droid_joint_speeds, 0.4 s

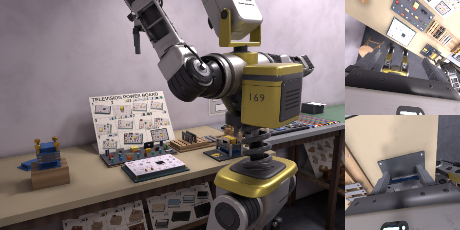R joints 70 93 -106 117 -107 58 -43, 273 -421 45, 0 0 -100, -95 31 0, 70. L joints 142 2 -120 60 -34 98 -132, 441 10 492, 0 0 -100, 0 -100 0, 110. Torso joints 464. Base. Camera -434 782 489, 68 -70 -22, -72 -70 -2

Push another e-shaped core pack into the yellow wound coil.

[-0.01, -0.11, 0.02, 0.07, -0.07, 0.05, 0.20, 0.37, 0.00, 0.00, 0.00, 0.00, 0.00, 0.00, 0.00, 0.00, 0.000, 0.000, 0.000, 0.000]
